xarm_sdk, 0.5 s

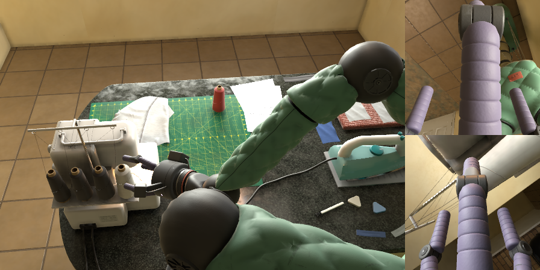R 700 -406 278, 77 -55 -32, -27 17 -95, 65. L 571 -20 426, 0 0 -100, 0 -100 0, 102. Camera 586 143 971, -6 -68 -73, -100 9 0
right.set_servo_cartesian([700.1, -406.3, 277.6, -108.5, -0.9, -124.9])
right.set_gripper_position(545)
left.set_servo_cartesian([571.0, -19.6, 426.4, -179.9, 0.1, 0.0])
left.set_gripper_position(850)

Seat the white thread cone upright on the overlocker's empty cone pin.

right.set_servo_cartesian([667.8, -383.9, 299.5, -108.6, -0.8, -124.9])
right.set_gripper_position(850)
left.set_servo_cartesian([571.1, -19.9, 426.6, -179.9, 0.1, 0.0])
